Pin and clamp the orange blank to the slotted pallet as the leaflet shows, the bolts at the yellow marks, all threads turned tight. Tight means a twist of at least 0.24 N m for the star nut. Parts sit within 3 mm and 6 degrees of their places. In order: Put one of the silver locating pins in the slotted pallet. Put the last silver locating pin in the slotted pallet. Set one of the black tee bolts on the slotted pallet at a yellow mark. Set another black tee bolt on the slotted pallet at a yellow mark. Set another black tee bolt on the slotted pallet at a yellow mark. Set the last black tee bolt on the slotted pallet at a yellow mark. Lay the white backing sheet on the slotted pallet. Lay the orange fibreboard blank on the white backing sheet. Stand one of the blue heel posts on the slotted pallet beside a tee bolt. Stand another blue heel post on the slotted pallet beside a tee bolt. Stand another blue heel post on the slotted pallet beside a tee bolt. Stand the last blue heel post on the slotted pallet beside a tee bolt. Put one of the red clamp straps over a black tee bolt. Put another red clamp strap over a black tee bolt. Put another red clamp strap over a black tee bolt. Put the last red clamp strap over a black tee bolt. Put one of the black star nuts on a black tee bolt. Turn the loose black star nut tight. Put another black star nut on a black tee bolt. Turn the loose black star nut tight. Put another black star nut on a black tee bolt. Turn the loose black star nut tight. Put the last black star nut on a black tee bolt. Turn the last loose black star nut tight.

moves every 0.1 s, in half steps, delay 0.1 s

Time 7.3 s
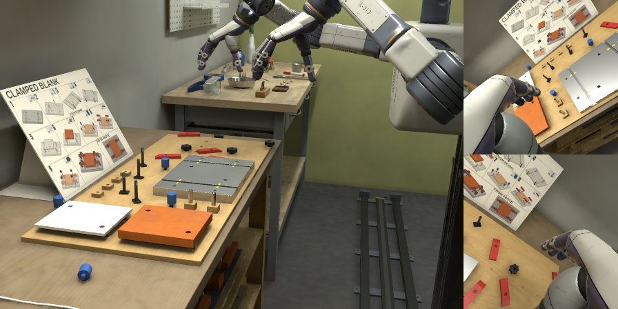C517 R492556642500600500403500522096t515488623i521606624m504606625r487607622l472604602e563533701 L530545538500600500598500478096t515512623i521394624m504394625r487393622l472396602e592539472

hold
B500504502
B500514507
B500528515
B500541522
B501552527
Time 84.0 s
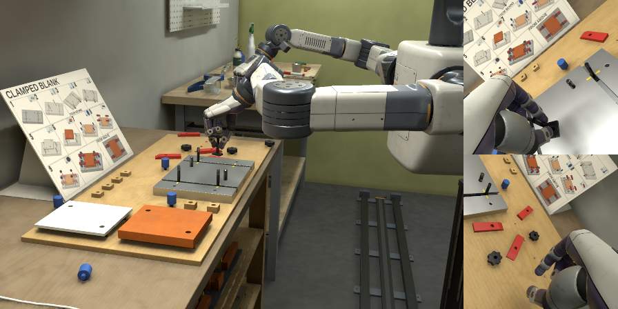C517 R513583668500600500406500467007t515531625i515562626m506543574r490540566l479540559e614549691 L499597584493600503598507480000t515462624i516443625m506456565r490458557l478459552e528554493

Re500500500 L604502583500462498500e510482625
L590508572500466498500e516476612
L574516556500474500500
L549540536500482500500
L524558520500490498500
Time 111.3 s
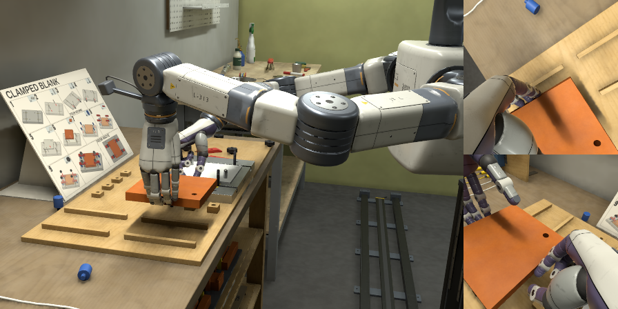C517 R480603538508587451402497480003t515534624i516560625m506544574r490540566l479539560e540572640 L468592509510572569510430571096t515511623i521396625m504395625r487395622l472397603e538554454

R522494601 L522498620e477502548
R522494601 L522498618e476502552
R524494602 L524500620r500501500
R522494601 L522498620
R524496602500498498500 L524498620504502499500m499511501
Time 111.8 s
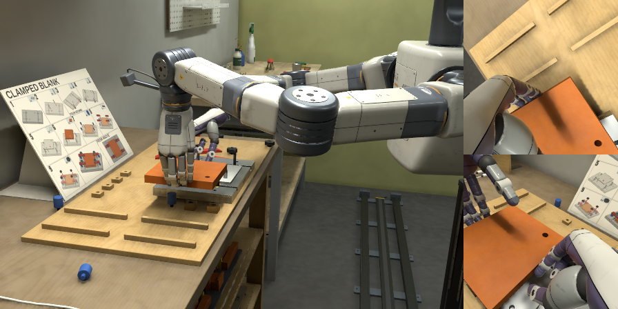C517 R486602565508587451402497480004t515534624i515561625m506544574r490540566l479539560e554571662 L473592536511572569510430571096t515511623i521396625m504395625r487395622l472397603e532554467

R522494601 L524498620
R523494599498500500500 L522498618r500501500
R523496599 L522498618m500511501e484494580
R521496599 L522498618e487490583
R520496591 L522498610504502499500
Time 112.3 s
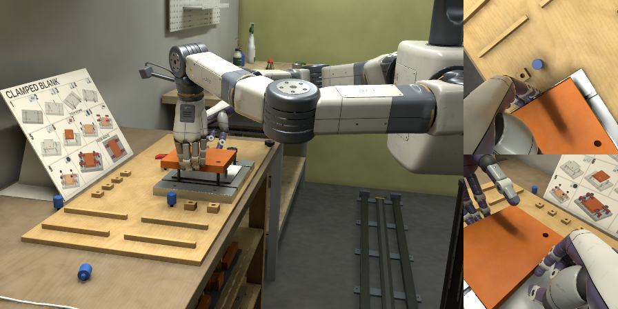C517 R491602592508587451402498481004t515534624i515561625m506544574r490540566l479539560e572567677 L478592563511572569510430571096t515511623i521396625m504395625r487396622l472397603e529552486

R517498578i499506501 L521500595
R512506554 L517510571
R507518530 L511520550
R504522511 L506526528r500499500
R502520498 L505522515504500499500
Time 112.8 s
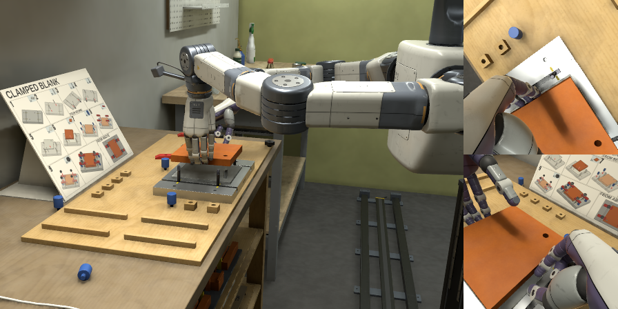C517 R494605606508587451402498481003t515534624i516560625m506544574r490540566l479539560e582565683 L481595577512572569511430571096t515511623i521396625m504395625r487396622l472397603e528554497

R501512494 L504512511m500511501
hold
Ri499506502
hold
L504500509
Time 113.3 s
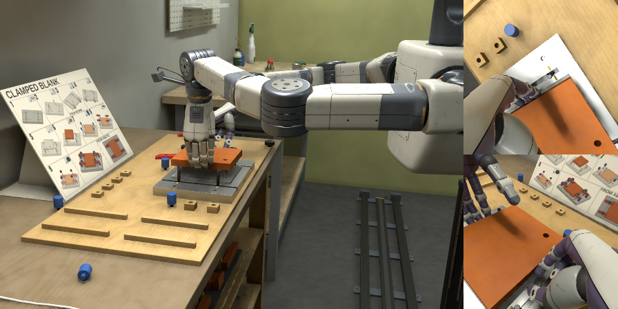C517 R494607606508587451402498481004t515534624i515561626m506544574r490540566l479539560e582566683 L481597577512571569510430571096t515511623i521396625m504396625r487395622l472397603e528555497

hold
R500498490 L506502510504500499500
R500502490500498502500 L508504508504498501500
R500506490 L508508508506498501500i500502500
R500510490 L506510508
R500510490 L504512509
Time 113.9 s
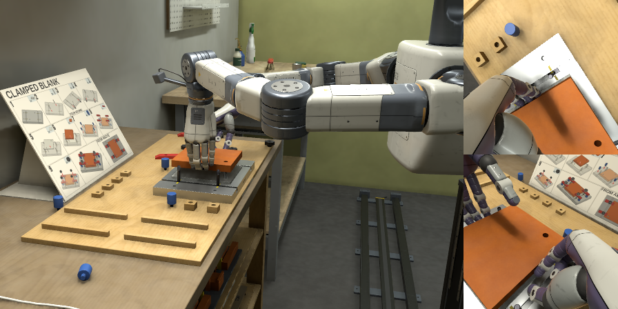C517 R494608606508587452402498480003t515534624i515560626m506544574r490540566l479539560e582566683 L482599577511571570510430570096t515511623i521397625m504395625r487395622l472397603e528556496

R500512492 L504512511
R500512492 L504514511
R502514490 L504516511
R500514490 L504518509i500500499m499510501
R500514490 L506516510
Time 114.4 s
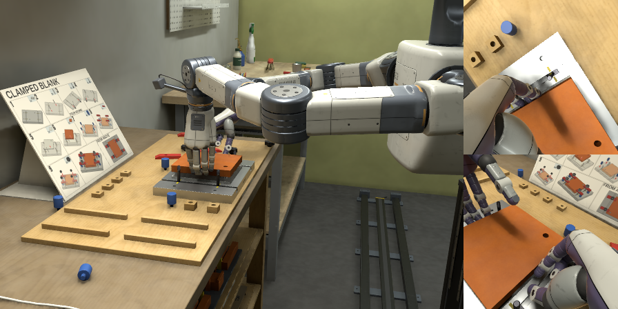C517 R494612606508587452402498480003t515534624i515560626m506544574r490540566l479539560e582567683 L481602577510571570510429570096t515511623i521398625m504396625r487395622l472397603e529558496

R500508490i499507501 L506510510
hold
Li500499499
hold
Li500498499
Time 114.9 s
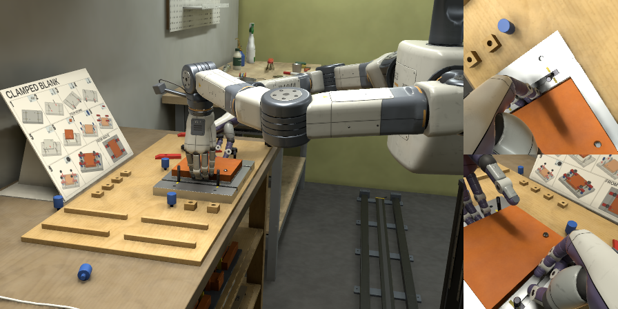C517 R494614606508587452402498480003t515534624i516560625m506544574r490540566l479539560e582568682 L481604577510571570510429570096t515511623i521397625m504396625r487395622l472397603e529559495

R500498492t500498500i499509501 Lt500502500i500496498m500508502r500498500l500499499
R500496498i499510501 L503498505i500495498m500507502
R503496503e502492502 L500498498i500494497r500499500
R503496507500498502500 L500498492i500494497
R504496511i500506500 L498498489i500496498m499506501l500499500
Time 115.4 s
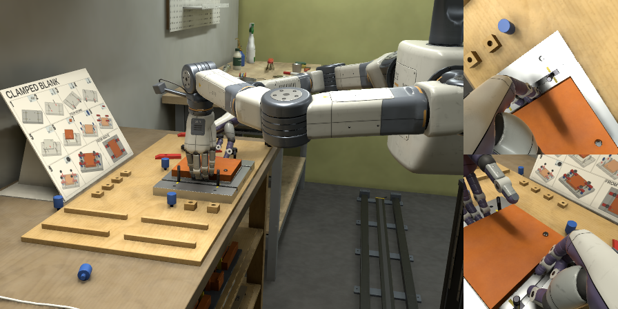C517 R495614607508587452402498480008t515532624i515566626m506544574r490540566l479539560e582567683 L481604576511570570510429570096t515513623i521395625m504397626r487393622l472396602e529559494

R503498513i500502500 L498498489i500498499
R503498513i500496499 L498498491i500499500m500501500
Ri500493500 Lm500495499
Lm501493498
Ri500496500 L498500498
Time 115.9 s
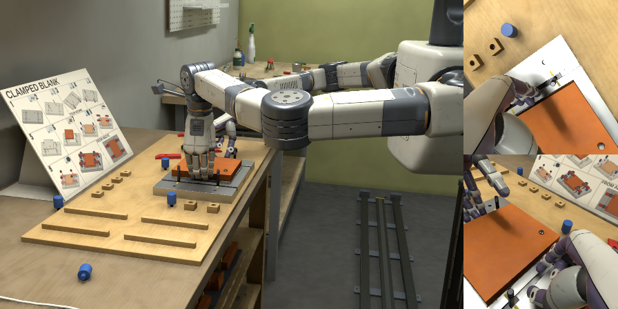C517 R495613609507587452402497479008t515531624i515565626m506544574r490540566l479539560e584566684 L481604575511570571510428569096t515513623i521394624m503399626r487393622l472395602e529560493

Lm500496499e498492500
Lm500498500
hold
hold
R500486500t501490500i500510500 L500486500
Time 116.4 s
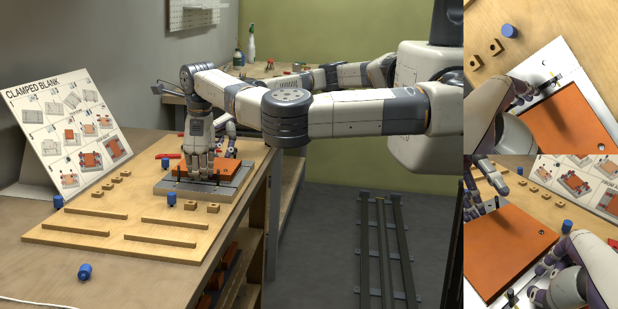C517 R495613609508587452402497479007t515531624i515562626m506544574r490540566l479539560e584566684 L481604574511570571510428569096t515513623i521394624m504393625r487393622l472395602e529559492

R498470500 L500472498500502502500
R490450498502498500500t500491500 L499462485497510505500
R478440497508496502500 L499462469494520509500
R450448495517494506500 L493468441490538516500
R422466491528490511500 L490476418484554525500
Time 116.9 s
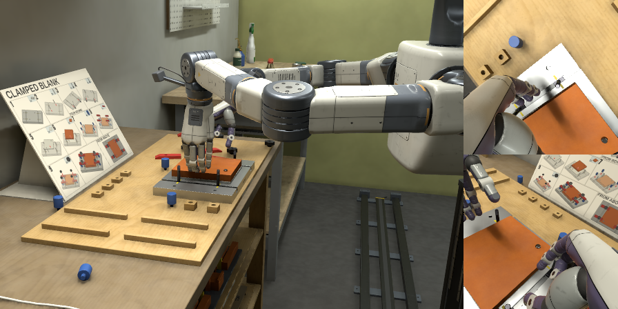C517 R490602609507590457403496477022t515521625i515572626m506544574r490540566l479539560e579564682 L481596568516573566525432569096t515513623i521394624m504393625r487393622l472395602e528554488

R394482486538486515500e402492443 L489480397480568532500e511472414
R378486485544484516500e393484429 L489478387477578536500
R382488486543486518500 L490474381477580536500
R398492487538488515500 L493474379477582536500
R426506493528492512500 L494474380477582538500
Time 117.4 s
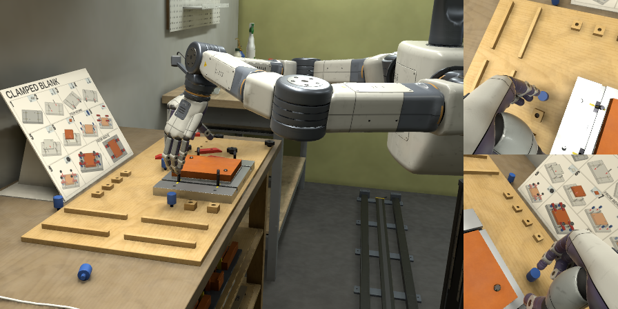C517 R463599607499599490407495463022t515521625i515572626m506544574r490540566l479539560e555562665 L478590538525590536581460543096t515513623i521394624m504393625r487393622l472395602e534548463

R454518496519494508500 L494476382477582538500e556490390
R478530499 L496476384477582538500e563494393
R492530500 L497476388479578536500e567498402
R500524502 L498482401483566531500e564506418
L498484418484554525500e555508437
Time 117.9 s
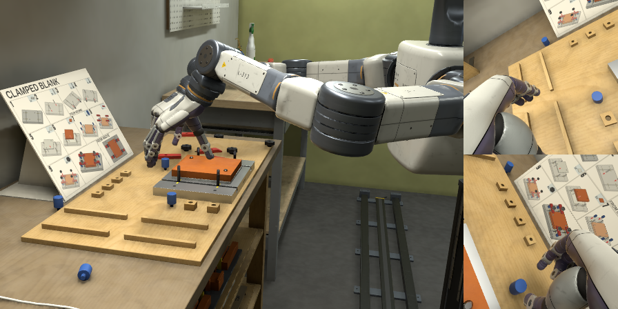C517 R456604607496600498408495460022t515521625i515572626m506544574r490540566l479539560e551563660 L476585509508599507598493484096t515513623i521394624m504393625r487393622l472395602e549547438

L498490444488538518500e540502458
L499494467493524511500
L499496485
L499500496500504502500
hold
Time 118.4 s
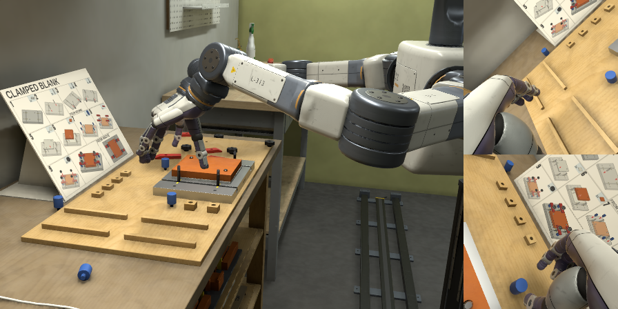C517 R456605607496600498408495460022t515521625i515572626m506544574r490540566l479539560e551563661 L475583500500600500594500465096t515513623i521394624m504393625r487393622l472395602e555548432

L500500500
hold
R500506500
R500518498
R498534498
R498550498
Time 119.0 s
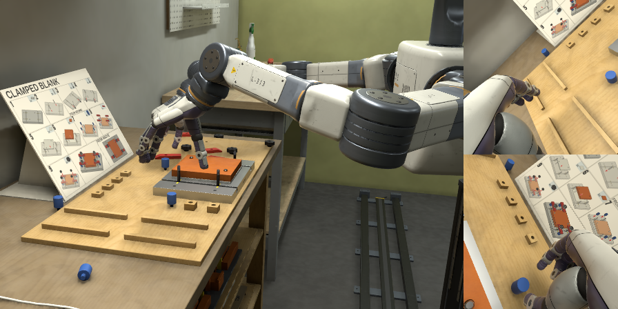C517 R456608607496600498408495460022t515521625i515572626m506544574r490540566l479539560e551565660 L475583500499600500593501464096t515513623i521394624m504393625r487393622l472395602e555548432

R498552498
R498544498
R498526498
R500512498
hold
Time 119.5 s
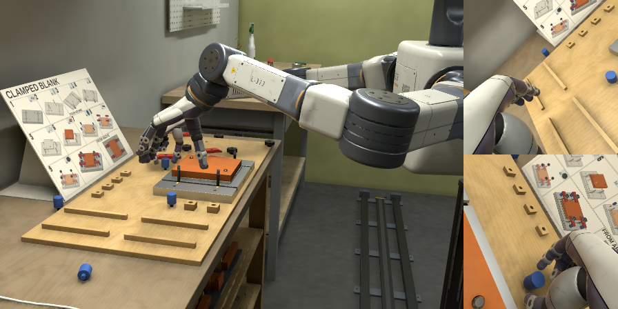C517 R456617607496600498408495460022t515521625i515572626m506544574r490540566l479539560e551569659 L475583500499600500593501464096t515513623i521394624m504393625r487393622l472395602e555548432

hold
Rt500507500i500494500
hold
Ri500493500
Rt500503499i500496499
Rt501509498i501490498m500500498r500500498l500500499
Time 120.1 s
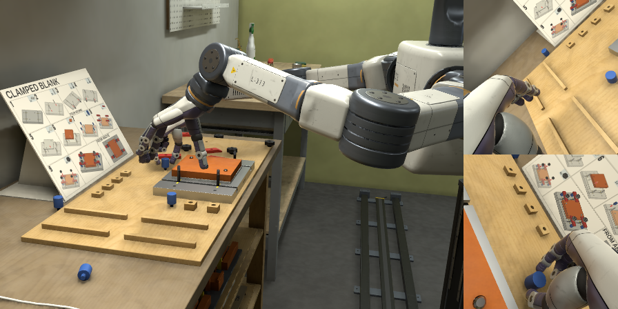C517 R456617606496600498408495460012t515528624i515565626m506544574r490540566l479539560e551569659 L475583500499600500593501464096t515513623i521394624m504393625r487393622l472395602e555548432

Rt500503499i500495499m499500500r500501500
Rt501509498i501490497m500500498r500500498l500500498
Rt501516495i502484494m500500497r500500497l501500497
Rt502519494i503482493r500500497
Ri503483494m500500497r500500497l501501497
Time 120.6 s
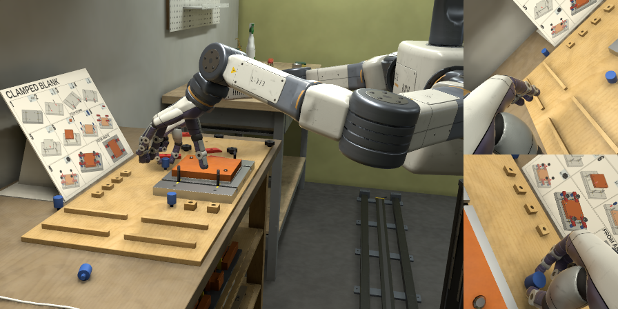C517 R456617607496600498408495460007t515530624i515562625m506544571r490540563l479539557e551569659 L475583500499600500593501464096t515513623i521394624m504393625r487393622l472395602e555548432

Rt501518494m500500497r500500497
Rm500500497l500500498
Rm500500497r500500497l500500498
hold
R500494500m500500497r500501497l500501498
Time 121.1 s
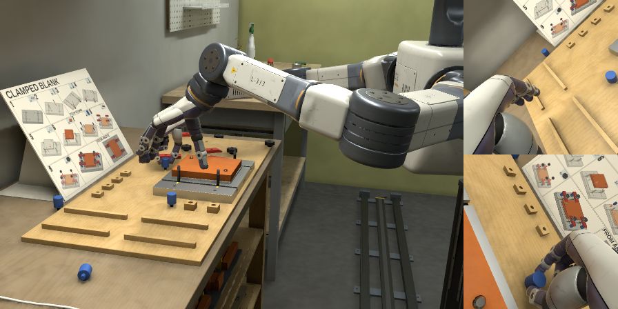C517 R456617607496600498408495460007t515531624i516562625m506544567r490540559l479540553e551569659 L475583500499600500593501464096t515513623i521394624m504393625r487393622l472395602e555548432

R500480500
R500454500e499472506
R500426500m500501498r499501499l500501499e497464505
R509416504499500504500e505464515
R524426512496500507500
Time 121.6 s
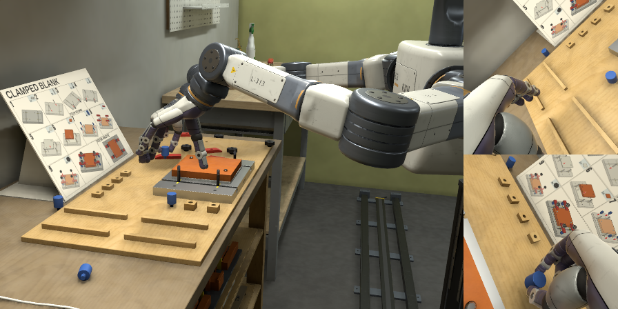C517 R456604607494600497408494460007t515531624i516562625m506545563r490541557l478541551e551563661 L475583500499600500593501464096t515513623i521394624m504393625r487393622l472395602e555548432

R549450528495500513500r500502499
R579476542489500522500
R599498551486500527500
R603508552485500529500
R585522540488500524500
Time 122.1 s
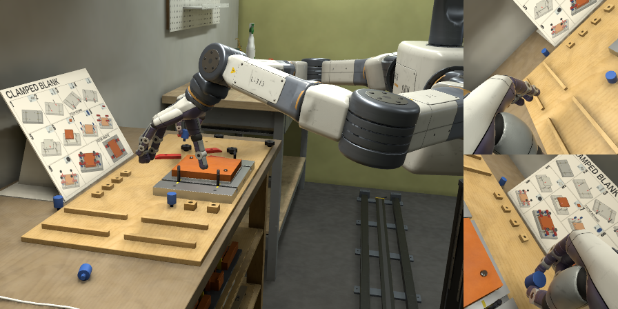C517 R475598616475596489411473462007t515531624i516562625m506545563r490543556l478541551e574563680 L475583500499600500593501464096t515513623i521394624m504393625r487393622l472395602e555548432

R556544525492498517500
R528556511
R511552505498500502500
R502534502
hold
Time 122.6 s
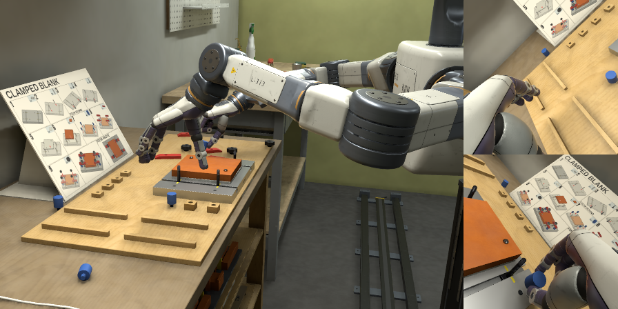C517 R482609619468594486414465463007t515531624i516562625m506545563r490543556l478541551e585566684 L475583500499600500593501464096t515513623i521394624m504393625r487393622l472395602e555548432

R500502500
hold
hold
R498504500500500498500
R498510500501500496500
R500512500
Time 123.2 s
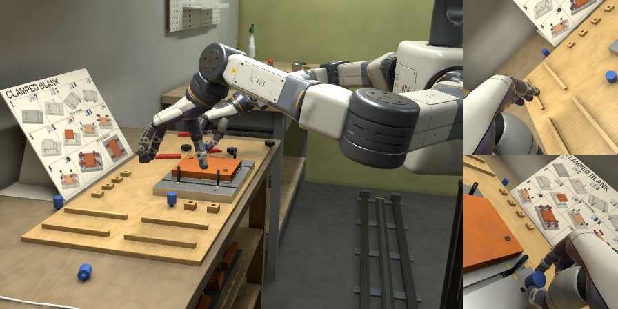C517 R482610619469594486414466463007t515531624i516562625m506545563r490543556l478541551e585566684 L475583500499600500593501464096t515513623i521394624m504393625r487393622l472395602e555548432

R500512500
R500512500
R500510498
R502506500
R504504501
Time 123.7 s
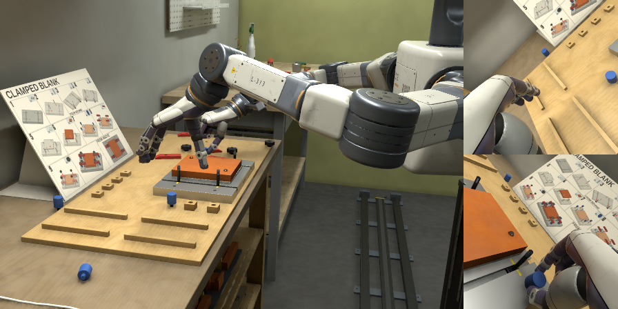C517 R482612619469594486413466463007t515531624i516562625m506545563r490543556l478541551e585567684 L475583500499600500593501464096t515513623i521394624m504393625r487393622l472395602e555548432

R504504501
R502504500502500498500
R498502500505500489500
R493500496509500477500e466486488
R489500495512500472500
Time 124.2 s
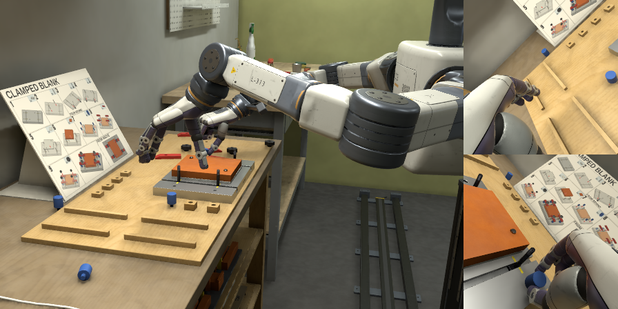C517 R482613619476596489411473462007t515531623i516562625m506545563r490543556l478541551e582566683 L475583500499600500593501464096t515513623i521394624m504393625r487393622l472395602e555548432

R489502495512500472500
R489504495512500472500
R491502496512498474500
R493500496508498483500
hold
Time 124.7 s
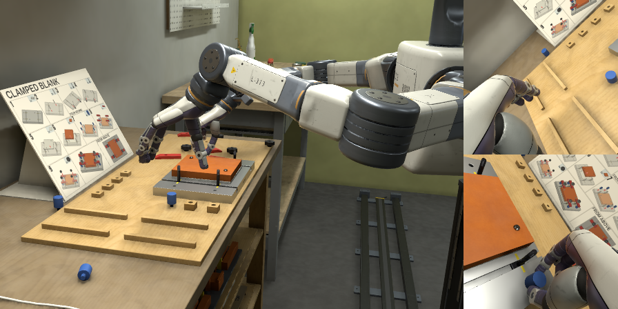C517 R481614619497600498408496460007t515531624i516562625m506545563r490543556l478541551e571564678 L475583500499600500593501464096t515513623i521394624m504393625r487393622l472395602e555548432

R500500500
hold
hold
R500502500
R500504500t501513496i502486496
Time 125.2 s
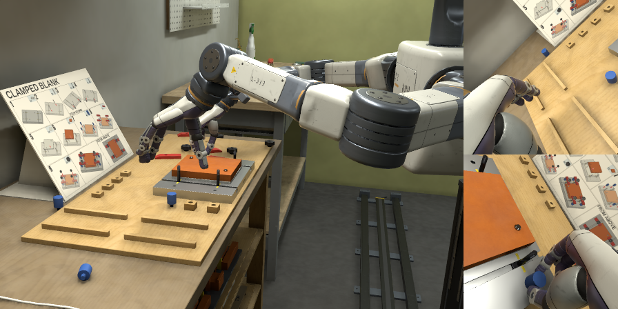C517 R481613619498600498408498460007t515531624i516562625m506545563r490543556l478541551e571564678 L475583500499600500593501464096t515513623i521394624m504393625r487393622l472395602e555548432

R500504500t500504499i500495499
Rt500499500i500501500
Rt500497500i500503500
Rt500497500i500503500
hold
